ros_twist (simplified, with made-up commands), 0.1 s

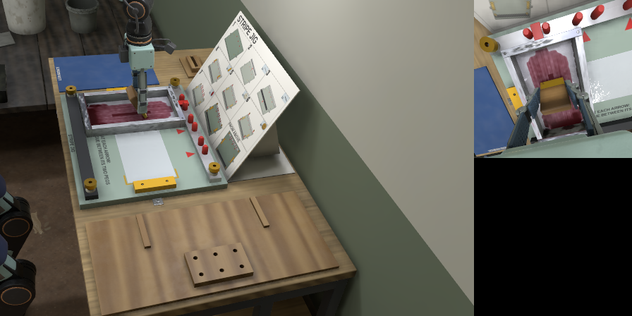R 497 81 65, 1 0 -100, 1 -100 0, 59. Base. Camera 251 -1200 943, 31 71 -63, 94 -31 12

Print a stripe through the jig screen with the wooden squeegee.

twist: {linear: {x: 0.070, y: 0.002, z: 0.000}, angular: {x: 0.00, y: 0.00, z: 0.00}}
gripper: {position: 0.049}
cmd_vel: {linear: {x: 0.000, y: 0.000}, angular: {z: 0.00}}
